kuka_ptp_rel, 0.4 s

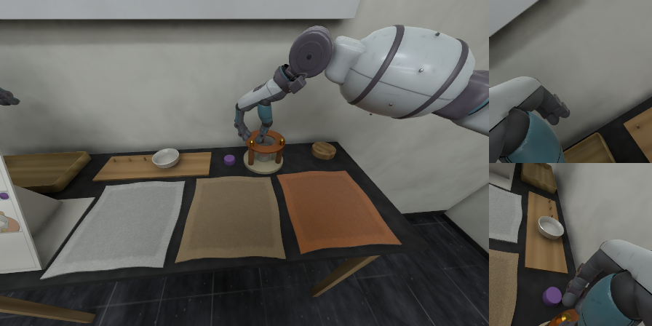R joints 126 50 -78 114 92 -64 4, 693 -71 136, 0 0 -100, 49 87 0, 21, tips 22 37 153, 30 79 154, 5 79 155. L joints 80 69 0 105 71 -101 15, 659 557 259, 0 0 -100, -100 0 0, 119, tips 21 13 152, 30 -130 154, 6 -130 154. Torso joints 278. Base. Head -5 42. Camera 262 -8 414, 74 -6 -67, -9 -100 0

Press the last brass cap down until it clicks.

R: PTP_REL {A1 -0.47, A2 0.04, A3 -0.10, A4 0.08, A5 -0.43, A6 0.30, A7 -0.03}
R: GRIP(21.1)
